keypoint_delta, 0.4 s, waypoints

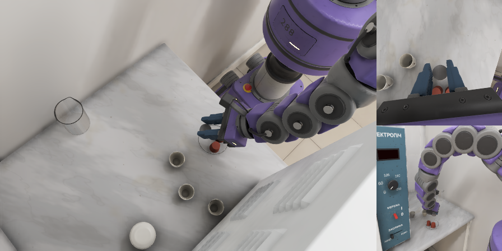R 118 767 263, -62 76 17, 27 0 96, 30. Camera 1704, 9 94 33, 100 -9 0

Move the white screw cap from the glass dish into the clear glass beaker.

R345451517498497494490497487
